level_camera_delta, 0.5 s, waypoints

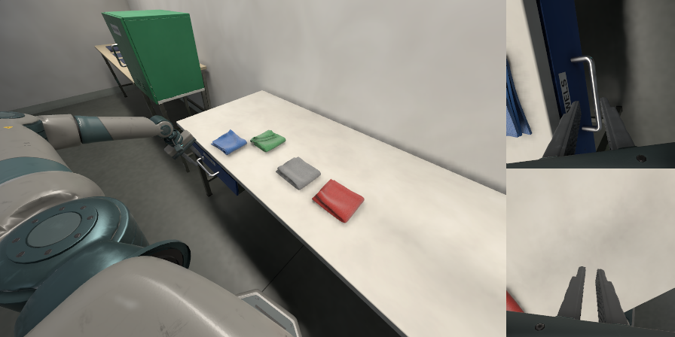R 592 364 107, 0 100 0, 6 0 -100, 18. L -282 593 628, 28 93 25, -68 38 -62, 33. Base. Head 32 46. Camera 1366, 0 72 69, 100 0 0

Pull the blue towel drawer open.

R500500500500500500500 L515569514500500500500
